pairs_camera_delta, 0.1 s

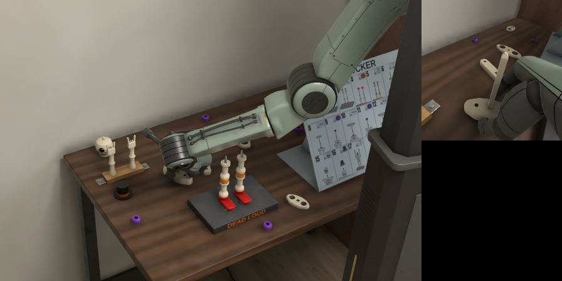R -86 86 1874, -34 55 76, 68 -42 60, 20, tips 19 28 148, 20 81 150, 9 52 82, -13 49 73. Base. Camera 1216, 3 -80 -60

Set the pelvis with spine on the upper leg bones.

position x=+4 y=-16 z=-14 rotation rx=+0.1 ry=-2.8 rz=-2.1 grip=-15 thumb thumb_x=+1 thumb_y=+16 thumb_z=-3 index index_x=+2 index_y=-14 index_z=-4 middle middle_x=+0 middle_y=+0 middle_z=-4 ring ring_x=+0 ring_y=+1 ring_z=-3 | base forward=+0 left=+0 turn_left=+0.0
